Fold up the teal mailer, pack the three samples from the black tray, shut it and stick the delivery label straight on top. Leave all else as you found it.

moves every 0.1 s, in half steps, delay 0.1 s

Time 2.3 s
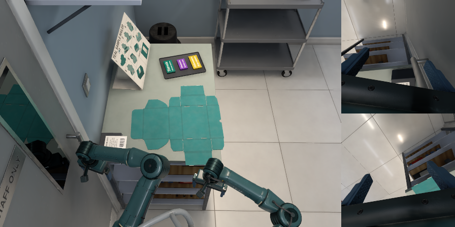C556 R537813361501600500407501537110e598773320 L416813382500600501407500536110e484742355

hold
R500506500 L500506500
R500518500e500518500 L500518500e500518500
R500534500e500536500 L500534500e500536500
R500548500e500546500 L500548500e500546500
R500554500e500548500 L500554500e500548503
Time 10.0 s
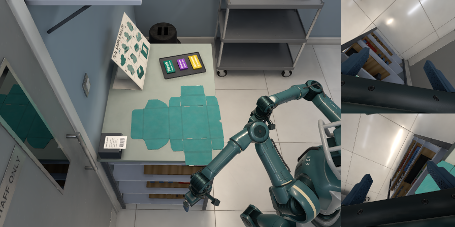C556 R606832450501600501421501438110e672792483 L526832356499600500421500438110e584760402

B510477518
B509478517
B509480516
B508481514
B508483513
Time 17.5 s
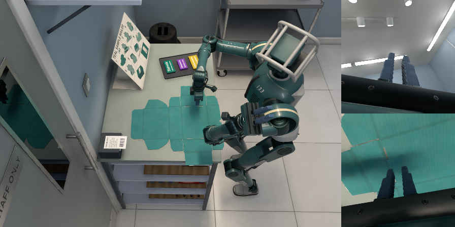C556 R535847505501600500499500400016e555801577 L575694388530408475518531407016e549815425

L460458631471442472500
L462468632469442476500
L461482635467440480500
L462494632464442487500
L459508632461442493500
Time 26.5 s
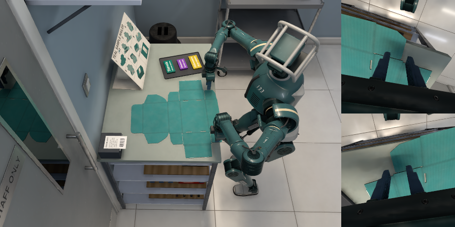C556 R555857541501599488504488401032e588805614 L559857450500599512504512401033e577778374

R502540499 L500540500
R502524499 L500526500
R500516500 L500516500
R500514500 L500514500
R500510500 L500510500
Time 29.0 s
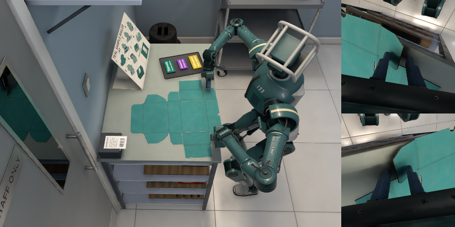C556 R555861539503590456504455411032e601807621 L559861452498589545504545411033e593791363

R501466459491500502500 L498466540508500501500
R502446460490500500500 L500446538510500500500e486478508
R503446452 L500446548507500499500e469468519
R503458442 L499458560
R502478432e439498471 L498478568
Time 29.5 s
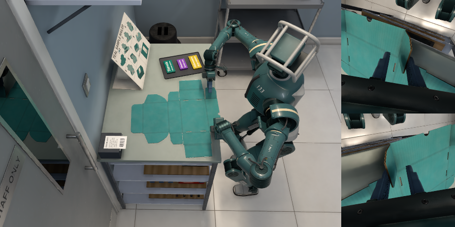C556 R556850527502587450504450413032e596807619 L558850463498587550504550413033e587787366

R503494429e438504467 L497496571
R502514432 L499516570
R503534439 L498532562
R503554452497500500500 L499550547e447512552
R501558469 L499558528e463522537
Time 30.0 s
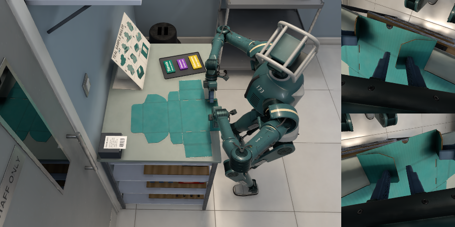C556 R556855509503587450504450413032e579811607 L557855481498587549504549413033e566783383

R500540484 L501542514e479518519
R500508500 L500510500
R499468518 L501468482
R498432540 L499432460
R500422564506500501500 L502422435496500501500
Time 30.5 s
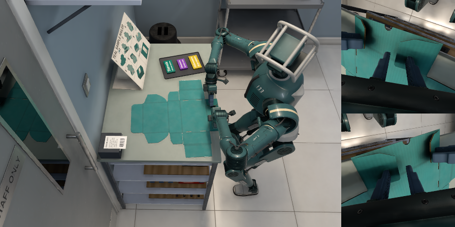C556 R556855510502586450504450414032e579812607 L557855480498587550504550413033e565784384

R498440581510500500500 L502440419490502500500
R485464594516500500500 L493462407484502500500
R473486595521500501500 L482484402479500499500e560500460
R462502594524500501500 L469502402476500499500e545502473
R453514596523500500500 L459516403476500499500e534510478
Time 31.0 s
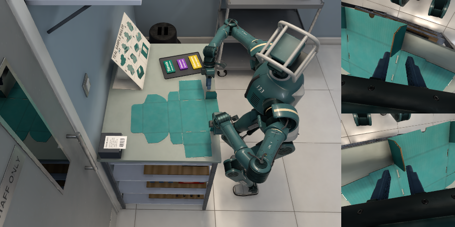C556 R552844532501592461504461408032e590803616 L555843457498592539504539408033e584781369

R448522592523500500500 L456524405478500497500e526512482
R443526586523500500500 L451526409479500499500
R434532578523500500500 L440532415477500500500
R431542564521500501500 L436540428477500500500
R443562547517500502500 L446560448482500499500
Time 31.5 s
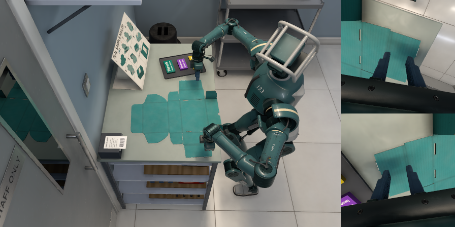C556 R535852557501598482504482402032e590803616 L540852432499598518504518402033e588784366

R462574530511500501500 L464572464487500500500
R481558515 L482558481e480506510
R494530505 L493530495
R500516500501500502500 L497516500
R502514499 L500514500
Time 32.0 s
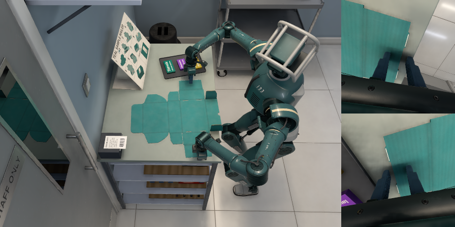C556 R530864561501599488505487401032e588807614 L535864427499599512504512401033e584785368

R500510500 L500510500
hold
hold
R501508482 L501508517
R501506469 L501506530
R501502469e487496493 L501504530
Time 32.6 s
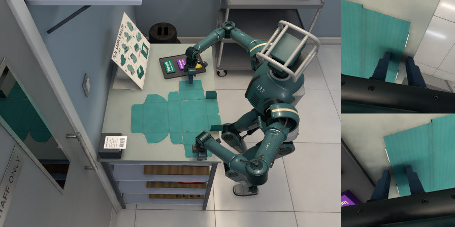C556 R530864560500599489504489401033e586807613 L535864428499599511504511401034e582785369

R500496484 L500498516504500499500
R500480484490500500500 L501480514510500500500
R501462482484500500500 L501462517514500502500
R503454475480498500500 L500454523521502501500
R504458469474498500500 L499456528526502500500
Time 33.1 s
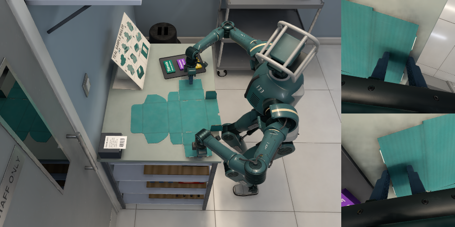C556 R530859558501599485503485401035e587805614 L535859431499599515505515401035e584785368

R502462463473498498500 L499462534527500502500
R503468459475498497500 L500466538526500500500
R503474455479498499500 L499472544523502500500
R500484462484498500500 L497484538516502500500
R487502503502498499500 L488502494497500500500e495492504
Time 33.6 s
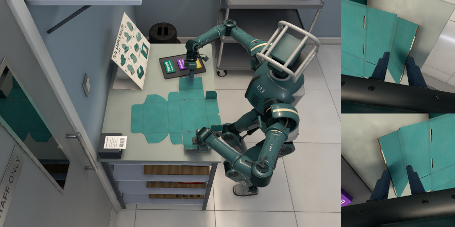C556 R530848551501595469504469405033e587803614 L535848437499595532504532405034e586784367

R466518544520500500500 L469516451479500499500e489486509
R437514540526500500500 L440512456474500500500e463482527
R418502506521500501500 L419504488479500499500e434478549
R409500472514500502500 L408500522486500498500e419478569
R412500447511500501500 L409500546490500500500
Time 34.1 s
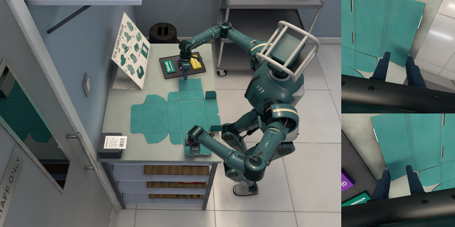C556 R518850556501598483504483402032e578803608 L523850431500599517504517402033e578781373

R437498423 L432498572
R464496409 L458498586
R486498440 L482498558
R495500478 L495500522
hold
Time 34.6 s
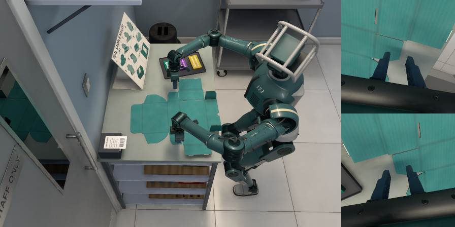C556 R504850538501599488504488401032e562802590 L507850447500599512504512401033e561779391

hold
R497546502 L497546500500500500500
R492586503 L493584501
R492574503 L494572499e487526510
R498536501 L497534500
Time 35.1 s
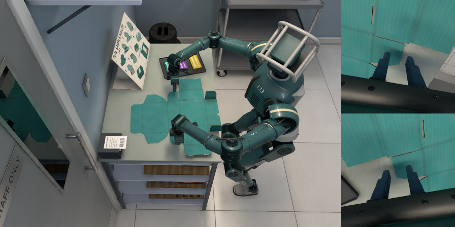C556 R503861539501599488504488401032e563808590 L506861447500599512504512401033e559784392

R503516500 L501516502
R500514500 L502516499
hold
hold
R500508484 L500508516
